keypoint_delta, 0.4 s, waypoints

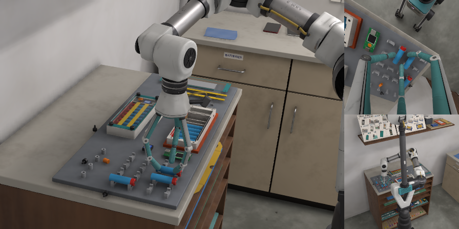R 39 705 1183, 0 100 0, -29 0 -96, 38, tips 0 -26 200, 22 13 199, -22 13 200. Base. Camera 757, 3 43 90, 100 -7 0

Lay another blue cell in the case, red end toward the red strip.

R499518501502499503499499495t500500500i501500500m500500500 B500500500
